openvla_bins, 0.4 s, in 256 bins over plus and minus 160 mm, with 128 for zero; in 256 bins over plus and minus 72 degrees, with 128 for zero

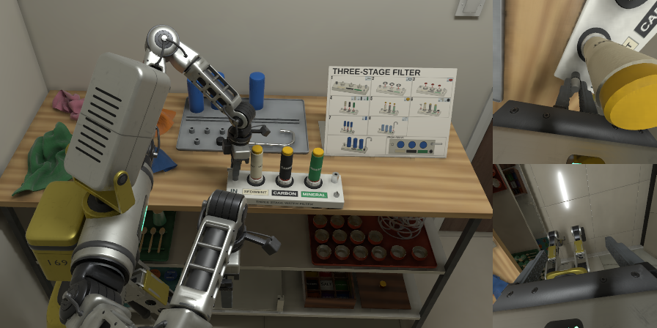R -37 229 954, -1 72 69, -1 69 -72, 110. L -35 17 1446, -12 74 67, 21 68 -71, 17. Base. Camera 1938, 1 -72 -69

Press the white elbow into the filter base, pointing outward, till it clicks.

128 128 128 128 128 128 255 128 132 132 128 128 128 0 128 128 128
